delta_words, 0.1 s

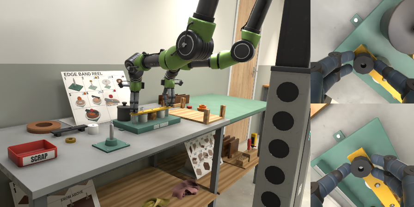R 85 270 1409, 0 100 -1, 37 -1 -93, 28, tips 0 -25 145, 12 21 146, -12 21 146. L -87 270 1214, 0 100 -1, 1 1 100, 28, tips 0 25 145, 12 -20 146, -12 -22 146. Base. Camera 380, 1 19 98, 100 -5 0

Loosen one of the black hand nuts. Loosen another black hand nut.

R left 1 up 1 away 1 tipaway 1 cw 38 open 9t500496500i500506500m500506501 L right 1 up 2 away 1 cw 39 open 9t500504500i500493500m500495500 B500500500
